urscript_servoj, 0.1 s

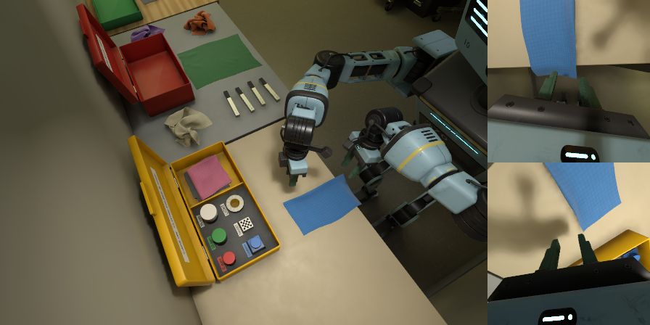R joints 132 23 -84 67 95 -91 -114, 656 -140 897, 8 14 -99, 37 92 16, 36. L joints 140 -3 -94 94 89 -92 79, 462 -82 868, 28 10 -95, -27 -95 -18, 43. Torso joints 271. Base. Camera 929 125 1651, -19 -45 -87, -88 46 -5
servoj([2.3062, 0.4099, -1.4722, 1.1658, 1.6602, -1.5911, -1.9892]) # right
rq_move(172) # right
servoj([2.4441, -0.0528, -1.6365, 1.6438, 1.5466, -1.6104, 1.3820]) # left
rq_move(156) # left
set_torso([0.271])
set_base([0.000, 0.000, 0.0000])

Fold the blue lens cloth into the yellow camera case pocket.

servoj([2.3540, 0.4295, -1.5061, 1.1956, 1.6978, -1.6402, -1.8429]) # right
servoj([2.4799, -0.0206, -1.6635, 1.7524, 1.4837, -1.5764, 1.3414]) # left
rq_move(147) # left
